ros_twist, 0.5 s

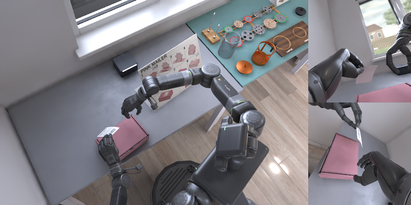R 504 9 149, -8 5 -100, 48 88 0, 34, tips 15 23 124, 21 71 126, 4 71 126, -13 72 122, -28 74 109. L 486 186 204, 72 -55 -42, -52 -3 -86, 0, tips 15 -41 124, 21 -53 125, 4 -52 125, -12 -48 121, -27 -51 109. Base. Camera 95 399 1428, 26 -36 -89, -75 -66 5

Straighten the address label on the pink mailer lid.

right_twist: {linear: {x: 0.003, y: 0.000, z: 0.000}, angular: {x: -0.01, y: 0.00, z: 0.02}}
right_gripper: {position: 0.034}
right_thumb: {thumb_x: 0.000, thumb_y: 0.000, thumb_z: 0.000}
right_index: {index_x: 0.000, index_y: 0.000, index_z: 0.000}
right_middle: {middle_x: 0.000, middle_y: 0.000, middle_z: 0.000}
right_ring: {ring_x: 0.000, ring_y: 0.000, ring_z: 0.000}
right_little: {little_x: 0.000, little_y: 0.000, little_z: 0.000}
left_twist: {linear: {x: -0.027, y: -0.053, z: -0.051}, angular: {x: -0.34, y: 0.06, z: -0.44}}
left_gripper: {position: 0.000}
left_thumb: {thumb_x: 0.000, thumb_y: 0.000, thumb_z: 0.000}
left_index: {index_x: 0.000, index_y: 0.000, index_z: 0.000}
left_middle: {middle_x: 0.000, middle_y: 0.000, middle_z: 0.000}
left_ring: {ring_x: 0.000, ring_y: 0.000, ring_z: 0.000}
left_little: {little_x: 0.000, little_y: 0.000, little_z: 0.000}
cmd_vel: {linear: {x: 0.000, y: 0.000}, angular: {z: 0.000}}
